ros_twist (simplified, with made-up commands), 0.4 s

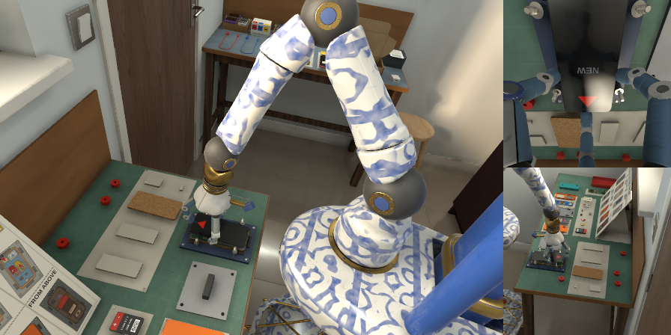R 429 33 43, 9 1 -100, 35 94 4, 74, tips 0 -45 146, 40 24 146, -38 21 146. Base. Camera 213 526 737, 18 -72 -66, -93 -35 13

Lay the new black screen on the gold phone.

twist: {linear: {x: -0.001, y: -0.001, z: -0.023}, angular: {x: 0.01, y: 0.00, z: -0.02}}
gripper: {position: 0.059}
thumb: {thumb_x: 0.000, thumb_y: 0.000, thumb_z: 0.000}
index: {index_x: 0.000, index_y: 0.000, index_z: 0.000}
middle: {middle_x: 0.000, middle_y: 0.000, middle_z: 0.000}
cmd_vel: {linear: {x: 0.000, y: 0.000}, angular: {z: 0.000}}
